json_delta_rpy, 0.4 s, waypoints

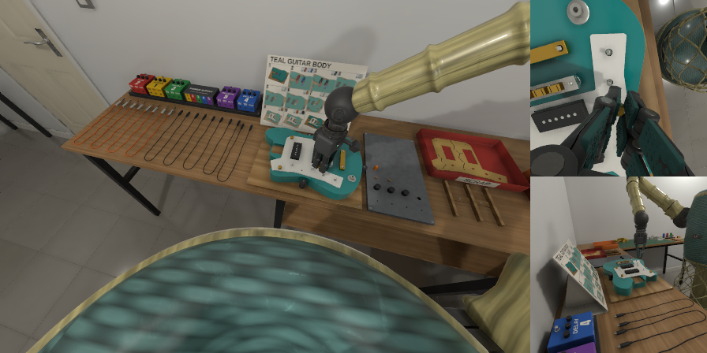R 547 -135 127, 0 -1 -100, -77 64 -1, 8. Base. Head 7 55. Camera 122 9 636, 57 7 -82, 12 -99 0

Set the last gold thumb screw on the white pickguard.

{"arm": {"position": {"x": 8.1, "y": 33.2, "z": -20.0}, "rotation": {"roll": 0.5, "pitch": 0.1, "yaw": 12.7}, "grip": 0.00}, "base": {"forward": 0.0, "left": 0.0, "turn_left": 0.1}, "head": {"pan": 0.0, "tilt": -0.1}}
